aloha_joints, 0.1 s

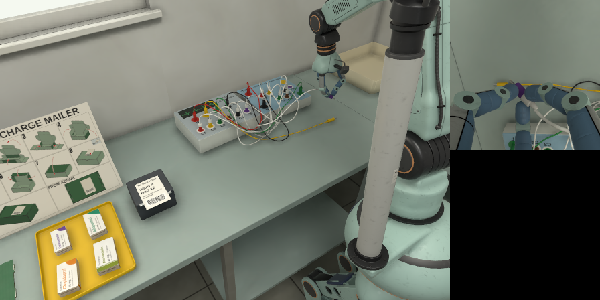R joints 11 8 110 -7 61 -59, 370 -107 193, -14 -12 -98, 60 78 -18, 11, tips 0 -17 147, 11 2 144, -12 4 145. Torso joints 269. Base. Camera -297 667 785, 67 -35 -65, -51 -86 -6
[0.192, 0.135, 1.926, -0.129, 1.058, -1.028, 0.08, 0.000, -0.017, 0.147, 0.011, 0.002, 0.144, -0.012, 0.004, 0.145, 0.269, 0.000, 0.000, 0.000]

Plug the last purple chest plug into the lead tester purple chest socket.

[0.295, 0.226, 1.772, 0.070, 1.039, -1.240, 0.00, 0.000, -0.018, 0.147, -0.002, 0.002, 0.139, 0.001, 0.002, 0.139, 0.269, 0.000, 0.000, 0.000]
